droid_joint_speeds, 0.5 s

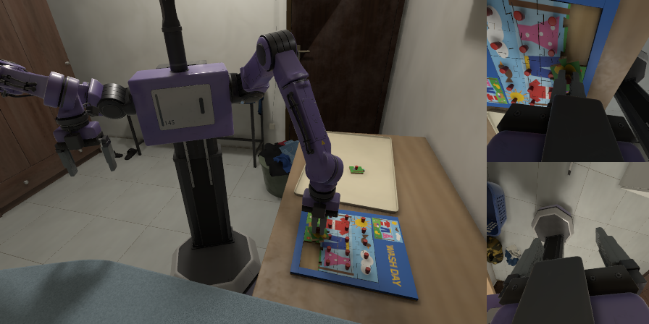R joints 155 63 42 127 86 104 -161, 381 -249 295, 0 0 -100, 0 -100 0, 94. L joints 127 6 -12 93 19 -40 -39, 516 355 70, -1 1 -100, -49 -87 0, 11. Torso joints 751. Base. Camera 1068 89 649, -86 9 -50, 15 99 -7

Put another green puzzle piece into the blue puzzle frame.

[0.00, 0.01, -0.01, 0.00, -0.01, 0.00, -0.01, 0.00, -0.16, 0.03, 0.14, -0.14, -0.20, 0.03, -0.34, 1.00, 0.000, 0.000, 0.000, 0.000]
